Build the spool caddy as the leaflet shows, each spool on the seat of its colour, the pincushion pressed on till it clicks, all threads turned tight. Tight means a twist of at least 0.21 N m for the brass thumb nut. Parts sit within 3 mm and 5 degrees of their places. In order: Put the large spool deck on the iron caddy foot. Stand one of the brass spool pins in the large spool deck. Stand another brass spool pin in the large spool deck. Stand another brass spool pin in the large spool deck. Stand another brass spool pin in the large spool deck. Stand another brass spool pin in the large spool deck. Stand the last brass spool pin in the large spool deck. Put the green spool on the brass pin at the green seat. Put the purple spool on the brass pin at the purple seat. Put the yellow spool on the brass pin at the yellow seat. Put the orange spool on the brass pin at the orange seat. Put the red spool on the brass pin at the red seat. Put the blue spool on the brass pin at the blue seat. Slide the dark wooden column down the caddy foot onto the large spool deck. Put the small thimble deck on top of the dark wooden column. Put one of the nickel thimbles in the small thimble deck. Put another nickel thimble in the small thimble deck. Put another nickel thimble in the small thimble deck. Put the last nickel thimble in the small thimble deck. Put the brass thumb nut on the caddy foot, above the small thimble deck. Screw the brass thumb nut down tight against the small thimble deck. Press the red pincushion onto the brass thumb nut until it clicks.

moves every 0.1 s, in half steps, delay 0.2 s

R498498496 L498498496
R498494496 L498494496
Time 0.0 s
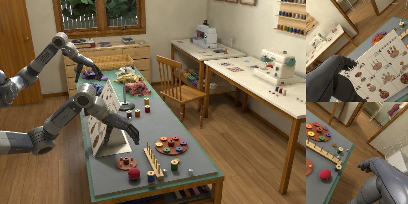C524 R469654496500600500598500522096t515488623i521606624m504606625r487607622l472604602e389654498 L415629610500600500402500478096t515512623i521394624m504394625r487393622l472396602e331628616

R498484496e500484500 L498482496e502484499
R499470498e500470500 L497468497e500470500
R497456497e502460499 L497456497e503460501
R497446497e504452500 L497448497e506454499
R498448496e503450501 L498448496e504452500
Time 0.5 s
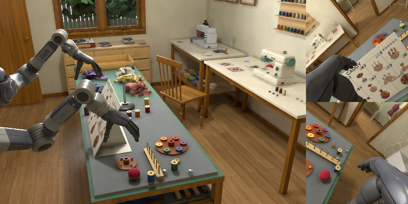C524 R469647496500600500598500522096t515488623i521606624m504606625r487607622l472604602e390648498 L415623610500600500402500478096t515512623i521394624m504394625r487393622l472396602e332622616

R498456496e502456499 L498452496e503456501
R499460498e500460500 L499458498e502460499
R499462498e500462500 L499462498e502462499
R498460496e500462500 L498460496e502462499
R498460496e500460500 L498458496e502460499
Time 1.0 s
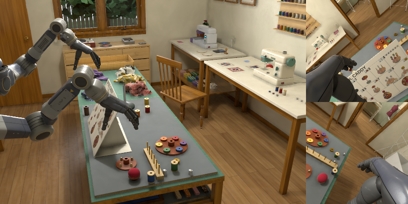C524 R469635496500600500598500522096t515488623i521606624m504606625r487607622l472604602e390636498 L415611610500600500402500479096t515512623i521394624m504394625r487393622l472396602e332610616

R498460496e500460500 L498458496e502460499
R497466497e497464499 L498464496e500466500
R497476497e497474497 L498476496e497474499
Re497488499 L497490497
hold
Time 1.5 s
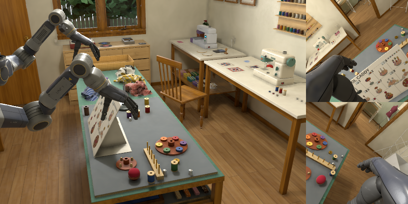C524 R469625496500600500598500522096t515488623i521606624m504606625r487607622l472604602e389626498 L415601610500600500402500479096t515512623i521394624m504394625r487393622l472396602e332600616

hold
hold
hold
R498496496
R500494496
R503490492501500497500
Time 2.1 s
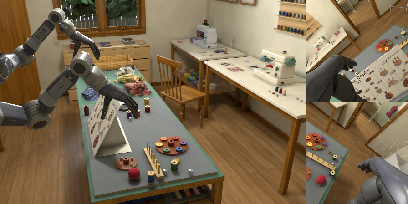C524 R469625496500600500598500522096t515488623i521606624m504606625r487607622l472604602e389626498 L415601610500600500402500479096t515512623i521394624m504394625r487393622l472396602e331599616

R508484488504500494500e515502489
R514474483505498491500e523504483
R517468479504498489500e528502480
R520460476503498488500e533500476
R522452472503498483500e539500469
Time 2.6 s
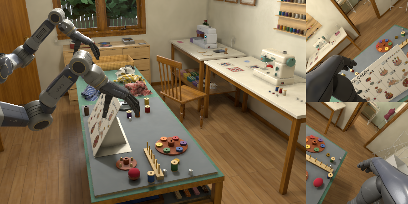C524 R472620493506600502597494522096t515488623i521606624m504606625r487607622l472604602e394626495 L415601610500600500402500478096t515512623i521394624m504394625r487393622l472396602e331599616

R523446468504496480500e542502463 L498498496
R523444463502494481500e546502457
R521442460500492480500e549500449
R518442459496492477500e549502443
R511442457495490478500e549504434
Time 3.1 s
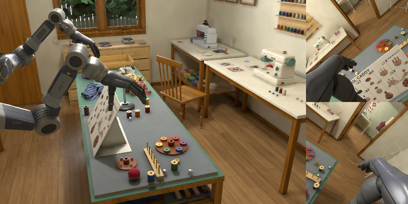C524 R479607486521598504594479526096t515488623i521606624m504606625r487607622l472604602e406626484 L415601610500600500402500478096t515512623i521394624m504394625r487393622l472396602e331599616

R507446457493488479500e547502426
R505452458488486479500e544502418
R501462458485486482500e539504412
R496472458483486486500e535500403
R492484458480484489500e528500397
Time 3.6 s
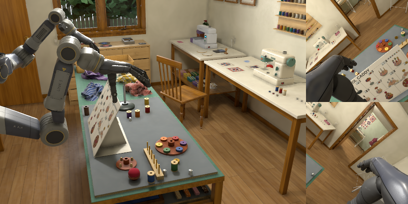C524 R483592475540592499585464539096t515488623i521606624m504606625r487607622l472604602e418626463 L415601610500600500402500479096t515512623i521394624m504394625r487393622l472396602e331599616

R489498457477484493500e520500394
R486510456475484498500e510500392
R484526455475484503500e500498390
R478542453474484510500e491498388
R475554450475486513500e481498390
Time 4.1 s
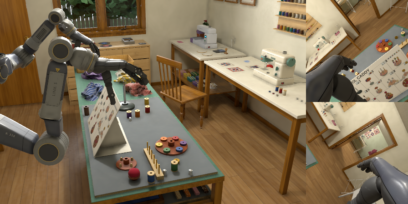C524 R481591463547587485575469558096t515488623i521606624m504606625r487607622l472604602e423626433 L415601610500600500402500479096t515512623i521394624m504394625r487393622l472396602e331599616

R480550441486492513500e472498394
R484544437496500511500e462500398
R486540436502506510500e456496404
R483544438505506511500e449498411
R477548440508506512500e444498420
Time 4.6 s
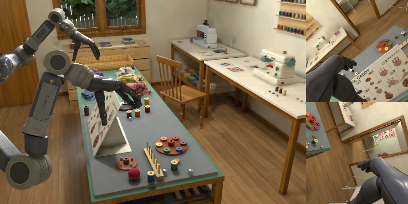C524 R476605448539589475573486567096t515488623i521606624m504606625r487607622l472604602e414626404 L415601609500600500402500479096t515512623i521394624m504394625r487393622l472396602e331599616

R471550445508508514500e437502425
R468552449509508516500e437498434
R465550452512508517500e437498443
R463548458515510518500e437498449
R461546463515510518500e439498458
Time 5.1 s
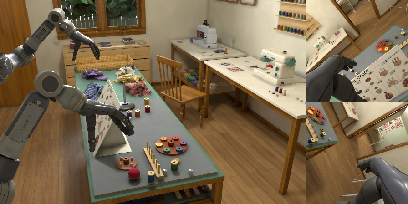C524 R468619433526594479579492560096t515488623i521606624m504606625r487607622l472604602e396626384 L415601609500600500402500479096t515512623i521394624m504394625r487393622l472396602e331599616

R461542467514510516500e442498465
R461538472513510514500e446498472
R464534475513508514500e450498477
R467528480512508512500e457498482
R471524485511508510500e466496487
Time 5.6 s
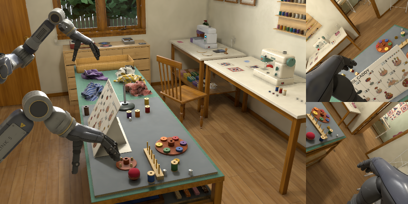C524 R458631424510599490585497552096t515488623i521606624m504606625r487607622l472604602e380626375 L415601609500600500402500479096t515512623i521394624m504394625r487393622l472396602e331599616

R476518487509506509500e471498489
R481514491508504507500e479498492
R484510494506504504500e482498495
R491504495
R495500498501500502500
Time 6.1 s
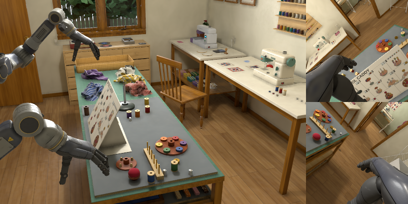C524 R451637421501600499588500547096t515488623i521606624m504606625r487607622l472604602e372625372 L415601609500600500402500478096t515512623i521394624m504394625r487393622l472396602e331599616

hold
hold
hold
hold
hold
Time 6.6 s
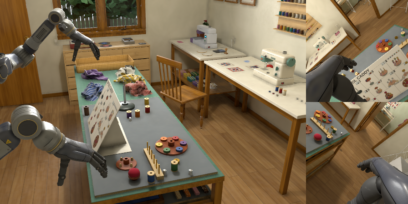C524 R450637421500600500589500546096t515488623i521606624m504606625r487607622l472604602e371625372 L415601609500600500402500479096t515512623i521394624m504394625r487393622l472396602e331599616

R497498497
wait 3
B500499501
B501495504
R497500499 B501489509
B502483515
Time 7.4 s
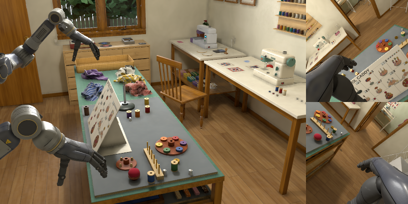C524 R451637421500600500588500547096t515488623i521606624m504606625r487607622l472604602e372625371 L415601609500600500402500478096t515512623i521394624m504394625r487393622l472396602e331599616

B503477520
B504472524
B505467528
B506461533
B507456538
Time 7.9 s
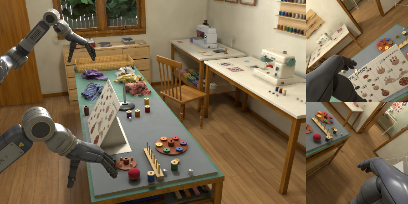C524 R460637418500600500584500554096t515488623i521606624m504606625r487607622l472604602e386625363 L410601603500600500405500470096t515512623i521394624m504394625r487393622l472396602e326599603

B508452541
B508449544
B509445548
B510441551
B511439553
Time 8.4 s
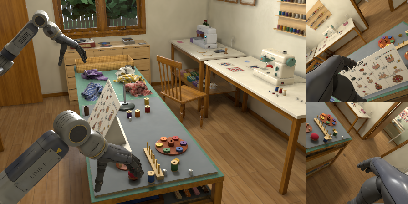C524 R481637417500600500574500567096t515488623i521606624m504606625r487607622l472604602e416625350 L400601591500600500411500455096t515512623i521394624m504394625r487393622l472396602e317599577

B511437555
B511435556
B511433557
B512433558
B512433559
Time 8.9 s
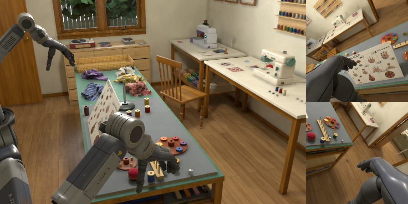C524 R507637419500600500559500581096t515488623i521606624m504606625r487607622l472604602e459625340 L392601572500600500422500437096t515512623i521394624m504394625r487393622l472396602e314599541

B512433558
B511434557
B511436556
B511438554
B510440552
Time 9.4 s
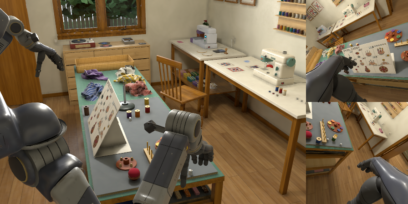C524 R534638428500600500539500592096t515488623i521606624m504606625r487607622l472604602e503625340 L388601552500600500438500422096t515512623i521394624m504394625r487393622l472396602e318599504

B509443549
B509446546
B508450543
B507454540
B507459536
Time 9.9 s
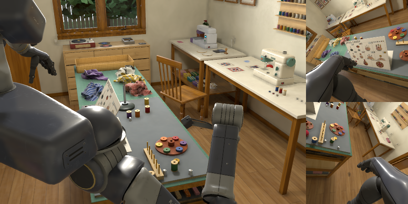C524 R554638439500600500522500598096t515488623i521606624m504606625r487607622l472604602e540625347 L387601534500600500454500411096t515512623i521394624m504394625r487393622l472396602e328599474

B506463532
B504469527
B503474522
B503480517
B502486512
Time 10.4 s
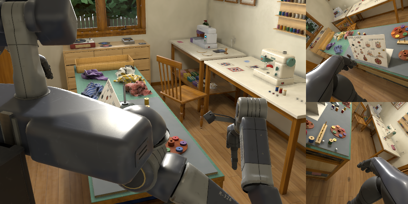C524 R566638448500600500510500599096t515488623i521606624m504606625r487607622l472604602e562625355 L389601523500600500464500407096t515512623i521394624m504394625r487393622l472396602e336599457

B501492507
B501496503
B501496502
B502492505
B503486508
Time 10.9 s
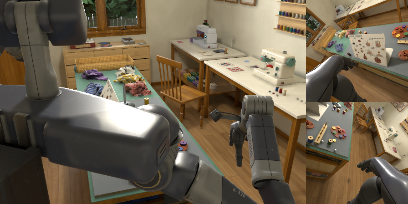C524 R568637451500600500508500600096t515488623i521606624m504606625r487607622l472604602e568625358 L389601521500600500467500406096t515512623i521394624m504394625r487393622l472396602e339599453

B505480511
B506474514
B508469518
B509465520
B510461523
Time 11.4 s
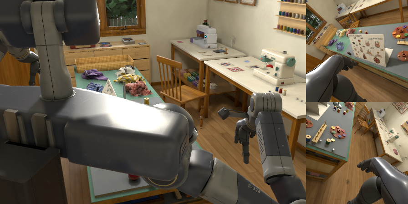C524 R578637456500600500502500600096t515488623i521606624m504606625r487607622l472604602e581625362 L396601516500600500472500404096t515512623i521394624m504394625r487393622l472396602e348599447

B512456525
B513452528
B514448530
B515445532
B515442533
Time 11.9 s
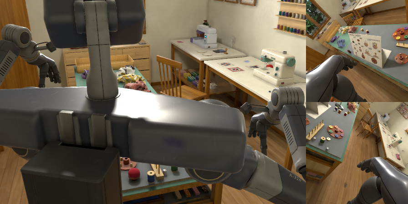C524 R593637467500600500493500600096t515488623i521606624m504606625r487607622l472604602e607625375 L406601510500600500481500402096t515512623i521394624m504394625r487393622l472396602e367599435

B516439535
B517436536
B518435537
B518434538
B519433539
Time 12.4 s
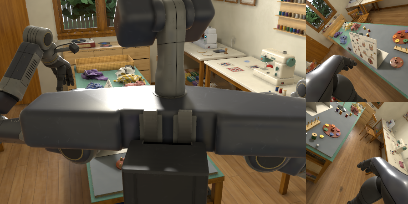C524 R615637484500600500479500598096t515488623i521606624m504606625r487607622l472604602e641625395 L424601501500600500494500400096t515512623i521394624m504394625r487393622l472396602e395599423

B519433539
B519433539
B518433539
B518433538
B518435537
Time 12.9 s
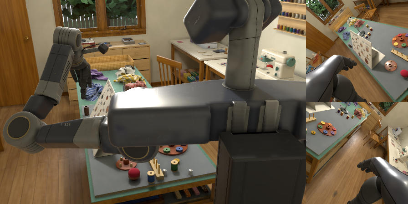C524 R636638508500600500465500594096t515488623i521606624m504606625r487607622l472604602e675625423 L445601496500600500510500400096t515512623i521394624m504394625r487393622l472396602e427599413

B517437536
B516439535
B516442534
B515445532
B514448530
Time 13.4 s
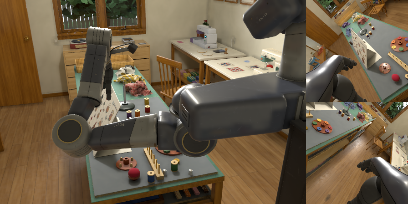C524 R652638531500600500452500588096t515488623i521606624m504606625r487607622l472604602e702625453 L464601493500600500523500403096t515512623i521394624m504394625r487393622l472396602e458599409

B513451528
B511456525
B510460523
B509465520
B508469518
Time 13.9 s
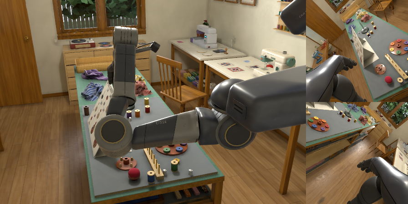C524 R662638551500600500443500582096t515488623i521606624m504606625r487607622l472604602e720625478 L479601493500600500533500406096t515512623i521394624m504394625r487393622l472396602e482599409

B506475515
B505480512
B504485508
B502490505
hold
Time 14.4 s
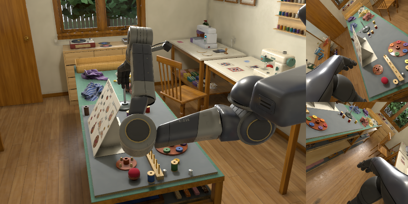C524 R666638561500600500439500579096t515488623i521606624m504606625r487607622l472604602e728625491 L486601494500600500538500408096t515512623i521394624m504394625r487393622l472396602e494599410

B501497502
B504493506
B506487512
B509481516
B511475521
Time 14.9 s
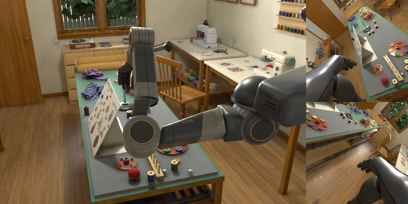C524 R665637565500600500437500577096t515488623i521606624m504606625r487607622l472604602e729625496 L487601492501600500541500409096t515512623i521394624m504394625r487393622l472396602e497599410

B514470525
B516466529
B518461534
B521457538
B523453541
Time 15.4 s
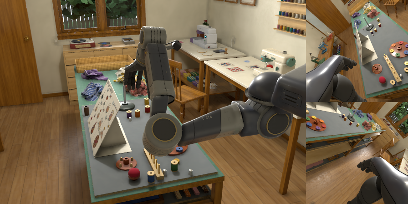C524 R664637582500600500430500571096t515488623i521606624m504606625r487607622l472604602e734625521 L494601493500600500549500413096t515512623i521394624m504394625r487393622l472396602e512599411

B525449544
B526445547
B528442550
B529440552
B531439554
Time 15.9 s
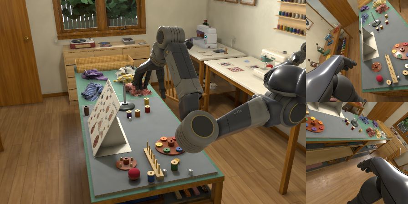C524 R656637611500600500418500558096t515488623i521606624m504606625r487607622l472604602e735625564 L504601494500600500564500423096t515512623i521394624m504394625r487393622l472396602e536599417

B532438555
B532436555
B532435556
B532436556
B532436556
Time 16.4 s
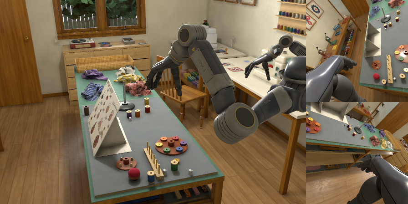C524 R637638648500600500407500537096t515488623i521606624m504606625r487607622l472604602e727625615 L517601499500600500580500440096t515512623i521394624m504394625r487393622l472396602e563599429

B531437555
B531438554
B530440552
B528443550
B526446548
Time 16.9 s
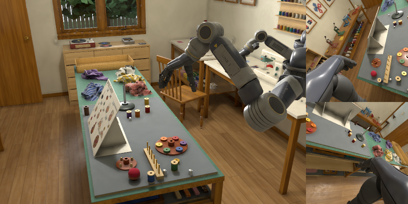C524 R617638674500600500402500519096t515488623i521606624m504606625r487607622l472604602e709625663 L527601505500600500590500456096t515512623i521394624m504394625r487393622l472396602e588599447

B525448545
B523452542
B521456538
B519460534
B517465530
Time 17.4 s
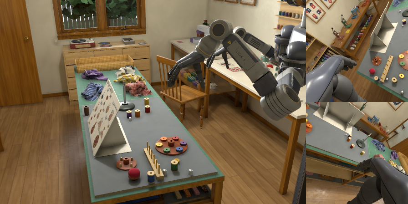C524 R595638693500600500400500502096t515488623i521606624m504606625r487607622l472604602e688625697 L534601511500600500596500472096t515512623i521394624m504394625r487393622l472396602e604599464

B514470526
B511475522
B509480517
B507486512
B504491507
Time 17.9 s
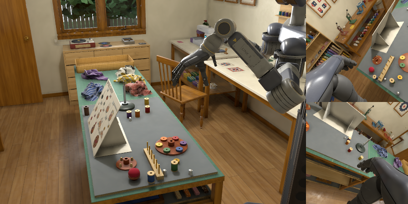C524 R581638702500600500400500493096t515488623i521606624m504606625r487607622l472604602e673625715 L538601516500600500598500481096t515512623i521394624m504394625r487393622l472396602e612599475

hold
hold
hold
hold
hold
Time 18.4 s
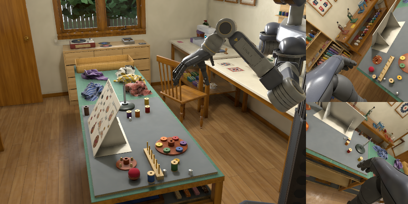C524 R579637703500600500400500492096t515488623i521606624m504606625r487607622l472604602e671625718 L538601516500600500598500482096t515512623i521394624m504394625r487393622l472396602e613599477

hold
hold
hold
hold
hold
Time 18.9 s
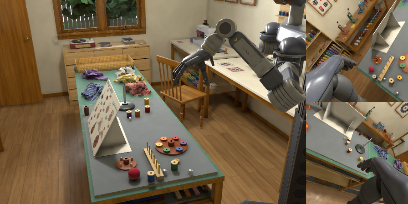C524 R579638703500600500400500492096t515488623i521606624m504606625r487607622l472604602e671625718 L538601516500600500598500482096t515512623i521394624m504394625r487393622l472396602e613599477

B501498500
B505493501
B510487503
B516480504
B520474504
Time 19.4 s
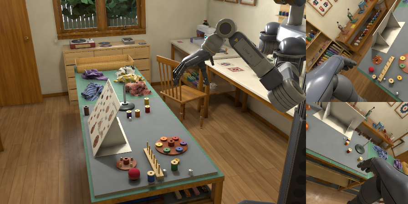C524 R578637705500600500400500491096t515488623i521606624m504606625r487607622l472604602e669625721 L537601517500600501598500482096t515512623i521394624m504394625r487393622l472396602e612599480

B525468505
B529463507
B532459508
B535455508
B538451508
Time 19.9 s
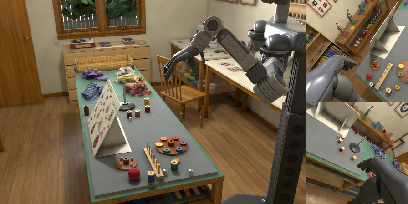C524 R564637724500600500401500489096t515488623i521606624m504606625r487607622l472604602e655625741 L528601536500600500599500485096t515512623i521394624m504394625r487393622l472396602e603599499

B540448509
B542447510
B543446510
B543445510
B542446509
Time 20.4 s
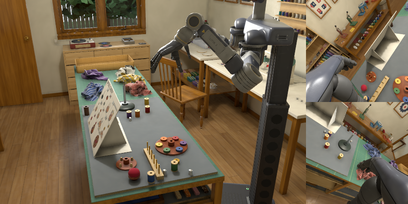C524 R542638753500600500401500486096t515488623i521606624m504606625r487607622l472604602e632625773 L513601563500600500599500488096t515512623i521394624m504394625r487393622l472396602e590599529

B541447509
B539449509
B537452509
B535456508
B532460507
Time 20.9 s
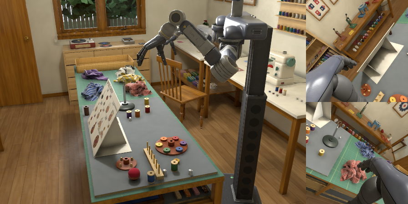C524 R519638780500600500402500482096t515488623i521606624m504606625r487607622l472604602e609625803 L497601590500600500600500492096t515512623i521394624m504394625r487393622l472396602e575599558

B527465506
B523471505
B518477504
B513482504
B509489502
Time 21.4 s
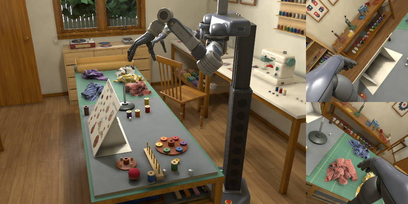C524 R504638797500600500402500480096t515488623i521606624m504606625r487607622l472604602e594625822 L486601607500600500600500494096t515512623i521394624m504394625r487393622l472396602e565599576

B504495501
hold
hold
hold
hold
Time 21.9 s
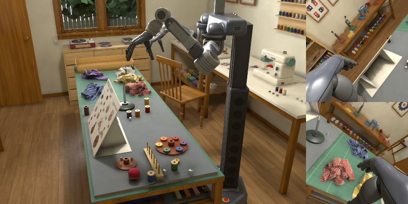C524 R502637799500600500402500479096t515488623i521606624m504606625r487607622l472604602e591625825 L485601608500600500600500494096t515512623i521394624m504394625r487393622l472396602e564599579

hold
hold
hold
hold
hold
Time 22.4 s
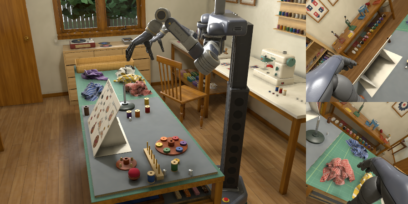C524 R502638800500600500402500479096t515488623i521606624m504606625r487607622l472604602e591625825 L484601609500600500600500494096t515512623i521394624m504394625r487393622l472396602e563599579

hold
Li501500500r500507501l500501500
Li502500500m501500500r500533498l502518507
Lm502500500r502562474l505549500
Li502500500r502556453l507563475
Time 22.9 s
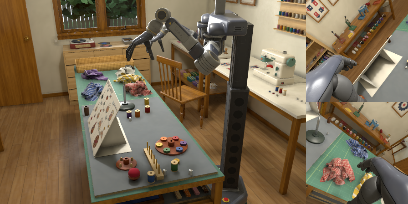C524 R502637799500600500402500479096t515488623i521606624m504606625r487607622l472604602e591625825 L484601608500600500600500494096t515512623i522395624m504394625r487403623l472400604e563599579

Lr503533451l505546453
Lr502508471l503518460
Ll500501479
Ll501500496
L507514497502502499500t500493501i500510501m500508500r500499496l501499496
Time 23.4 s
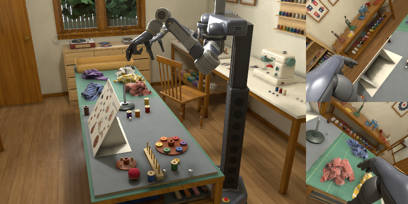C524 R502637799500600500402500479096t515488623i521606624m504606625r487607622l472604602e591625825 L484601608500600500600500494096t515512623i524395624m506394625r490461570l478462563e563599579

L520544486506508499500t500488501i500515501m500512500
L531572477511512499500t500488501i500514501m500512500l500499498
L540592471515514500500t500487500i500511500m500512500e556590507
L542602468517516499500t500487500i500511500m500512500e562592516
L544606467516518497500t500487500i500510500m500512500e557588524
